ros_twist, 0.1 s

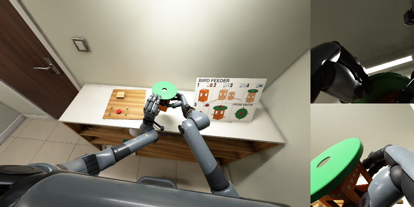R 554 -18 194, 31 87 -37, 94 -34 1, 65, tips 17 5 124, 27 87 125, 6 87 124, -16 83 121. L 501 39 262, 76 -30 57, 56 -15 -82, 0, tips 17 -39 123, 24 -54 124, 6 -55 125, -13 -50 121. Head 7 52. Camera 125 9 692, 62 8 -78, 12 -99 0

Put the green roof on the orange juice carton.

right_twist: {linear: {x: 0.000, y: 0.000, z: 0.000}, angular: {x: 0.00, y: 0.00, z: 0.00}}
right_gripper: {position: 0.051}
right_thumb: {thumb_x: 0.000, thumb_y: 0.000, thumb_z: 0.000}
right_index: {index_x: 0.000, index_y: 0.000, index_z: 0.000}
right_middle: {middle_x: 0.000, middle_y: 0.000, middle_z: 0.000}
right_ring: {ring_x: 0.000, ring_y: 0.000, ring_z: 0.000}
left_twist: {linear: {x: 0.003, y: 0.001, z: -0.021}, angular: {x: 0.00, y: 0.00, z: 0.00}}
left_gripper: {position: 0.000}
left_thumb: {thumb_x: 0.000, thumb_y: 0.000, thumb_z: 0.000}
left_index: {index_x: 0.000, index_y: 0.000, index_z: 0.000}
left_middle: {middle_x: 0.000, middle_y: 0.000, middle_z: 0.000}
left_ring: {ring_x: 0.000, ring_y: 0.000, ring_z: 0.000}
head: {pan: 0.00, tilt: 0.00}
